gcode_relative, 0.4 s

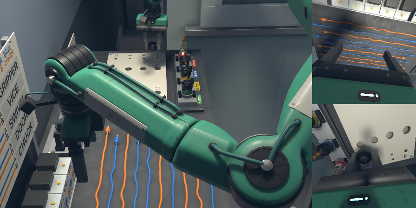R 498 -451 980, 1 0 -100, 99 -12 1, 36. L 619 295 1118, 0 0 -100, 0 -100 0, 110. Base. Camera 456 890 1676, 2 -81 -59, -100 -1 -2

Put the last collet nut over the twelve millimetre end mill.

T1 G91 G1 X-74.3 Y-32.1 Z24.1 A0.1 B0.2 C45.4 S25.3
